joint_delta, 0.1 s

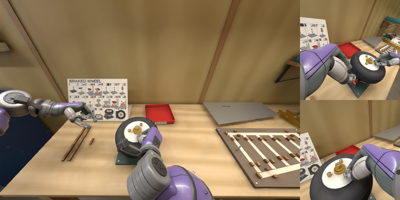R joints 45 10 -59 132 -29 -101 106, 433 37 990, 54 49 -69, 73 -68 9, 0, tips 19 37 125, 16 60 126, 7 44 67, -10 40 59. L joints 64 74 -40 97 128 -62 -4, 454 247 1046, -32 -67 -67, -90 43 0, 9, tips 15 -30 125, 15 -64 125, 6 -44 74, -10 -40 66. Torso joints 454. Base. Head 0 34. Camera 164 0 1358, 83 0 -56, 0 -100 0

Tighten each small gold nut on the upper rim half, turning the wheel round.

R500497499492498496500500t499526488i505475488m500500498r500501498 L501499500499499499500499t500501500i500500500m500500500r500500500
